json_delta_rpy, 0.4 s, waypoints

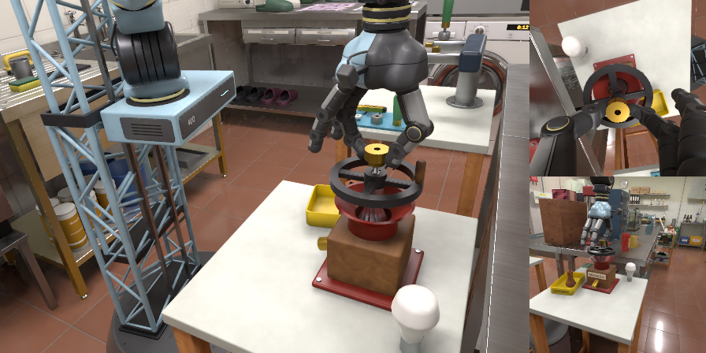R 619 -277 1078, 0 0 -100, -90 44 0, 28, tips 0 -27 175, 30 95 176, 0 25 177, -30 95 176. Camera 647 -838 1357, -31 81 -50, 95 31 -8

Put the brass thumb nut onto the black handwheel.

{"arm": {"position": {"x": 0.3, "y": 0.0, "z": -10.1}, "rotation": {"roll": -0.3, "pitch": -0.4, "yaw": 0.0}, "grip": 0.09, "thumb": {"thumb_x": 0.0, "thumb_y": 13.4, "thumb_z": -4.5}, "index": {"index_x": 0.0, "index_y": -0.1, "index_z": 0.1}, "middle": {"middle_x": 0.0, "middle_y": -20.7, "middle_z": -7.4}, "ring": {"ring_x": 0.0, "ring_y": 0.6, "ring_z": -0.4}}}
